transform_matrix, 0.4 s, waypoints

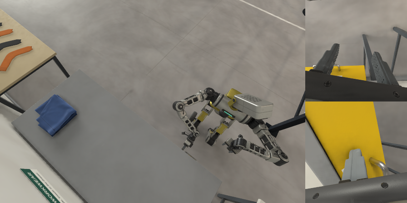R 539 -131 732, 84 -4 -54, -54 11 -84, 0. L 342 138 911, 0 0 -100, 30 95 0, 62. Base. Camera 911 -289 2217, -37 -21 -91, -59 81 6
right matrix: -0.090 -0.537 0.839 0.539 -0.993 0.108 -0.037 -0.131 -0.071 -0.837 -0.543 0.732; gripper: 0.000
left matrix: -0.954 0.299 -0.001 0.342 0.299 0.954 0.002 0.138 0.001 0.002 -1.000 0.911; gripper: 0.062
base: 0.000 0.000 0.000

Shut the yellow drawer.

right matrix: -0.091 -0.537 0.838 0.507 -0.994 0.106 -0.040 -0.129 -0.068 -0.837 -0.544 0.736
left matrix: -0.954 0.299 -0.001 0.342 0.299 0.954 0.002 0.137 0.001 0.002 -1.000 0.912
